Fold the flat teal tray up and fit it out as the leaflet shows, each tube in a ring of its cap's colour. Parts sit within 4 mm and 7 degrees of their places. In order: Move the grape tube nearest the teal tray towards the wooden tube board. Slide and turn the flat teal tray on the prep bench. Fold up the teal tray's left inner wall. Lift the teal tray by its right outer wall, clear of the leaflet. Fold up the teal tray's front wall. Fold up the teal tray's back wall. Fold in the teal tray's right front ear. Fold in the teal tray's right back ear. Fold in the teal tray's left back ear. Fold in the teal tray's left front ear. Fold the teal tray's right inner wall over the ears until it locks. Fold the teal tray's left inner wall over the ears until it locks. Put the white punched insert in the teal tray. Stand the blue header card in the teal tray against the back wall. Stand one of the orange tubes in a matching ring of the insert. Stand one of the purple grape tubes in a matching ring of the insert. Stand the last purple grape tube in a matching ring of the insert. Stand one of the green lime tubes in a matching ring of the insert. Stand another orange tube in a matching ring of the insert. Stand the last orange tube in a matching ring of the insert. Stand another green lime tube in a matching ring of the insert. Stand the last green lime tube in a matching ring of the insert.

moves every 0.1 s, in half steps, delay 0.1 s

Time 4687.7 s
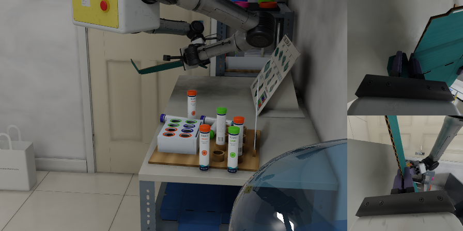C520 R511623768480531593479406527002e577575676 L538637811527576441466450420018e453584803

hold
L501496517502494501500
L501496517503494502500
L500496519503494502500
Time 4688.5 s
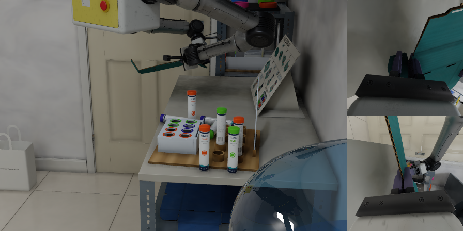C520 R511623768479531593479406527002e577575676 L537637811527580446468455417018e451584805

L501498517504494500500
L501496517504494500500
L500498519
L500498519503494502500
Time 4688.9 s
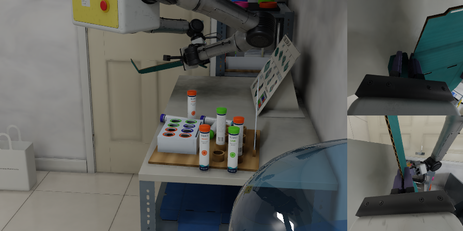C520 R511623767480531593479406527002e577575676 L537637811528581449469457415018e450584805

hold
hold
L501498517502496501500
hold
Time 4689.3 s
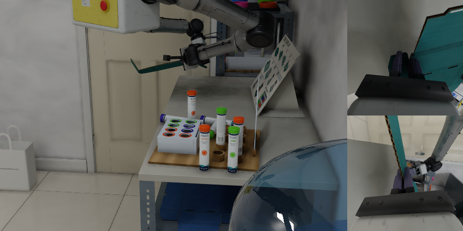C520 R511623768479531593479406527002e577575676 L537637812527582450469458414018e450584805

L501496517502496501500
hold
L501498517
hold
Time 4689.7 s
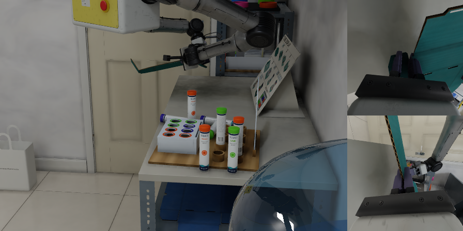C520 R511623768479531593479406527002e577575676 L537637812527583451470459414018e449584805

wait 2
L501498517502494501500
R490500482
hold
L501496517502496501500
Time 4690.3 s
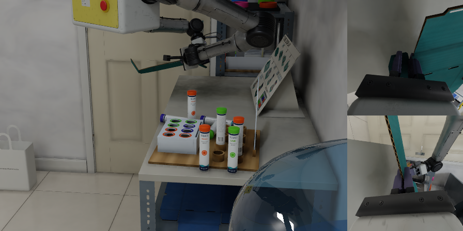C520 R511623767479531593479406527002e577575676 L537637812527583452470460413018e449584806

Le503488507
L501498517
L501498517502494501500
hold
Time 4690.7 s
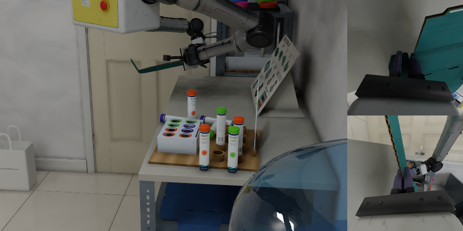C520 R511623768479531593479406527002e577575676 L537637812527584453470461413018e449584806

L501498517502494501500
hold
L501498517502494501500
hold
